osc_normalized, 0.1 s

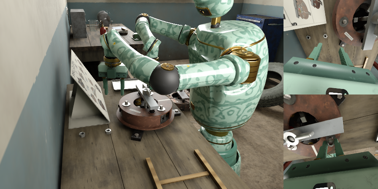R 369 -77 138, 1 0 -100, 18 -98 0, 23. L 548 104 198, 0 0 -100, -98 18 0, 56. Base. Camera 530 916 582, -11 -89 -44, -99 11 2

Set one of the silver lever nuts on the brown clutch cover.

[0.000, 0.000, -0.013, 0.000, 0.000, 0.000, 1.00, 0.000, 0.000, 0.000, 0.000, 0.000, 0.000, -0.01, 0.000, 0.000, 0.000]
